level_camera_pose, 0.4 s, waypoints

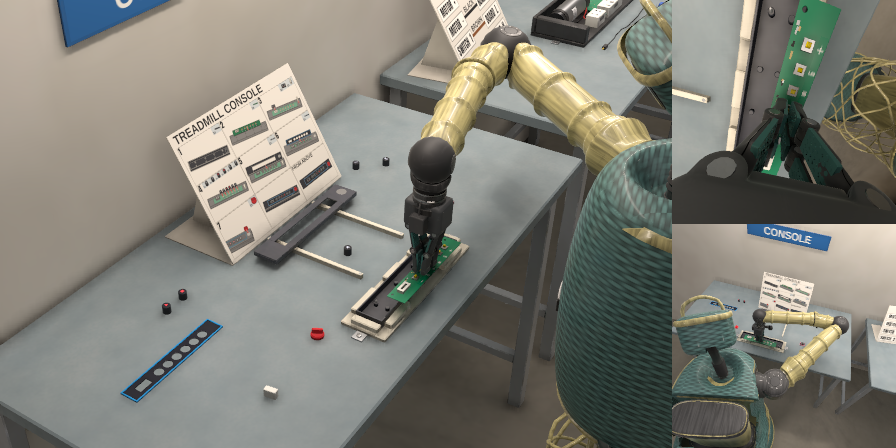R 176 1091 1441, 0 100 -1, 84 0 -55, 4. Base. Camera 1171, 0 57 82, 100 0 0
R544773610500600499584500445004 B500500500

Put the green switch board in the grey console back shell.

R544774610500600499584500445000
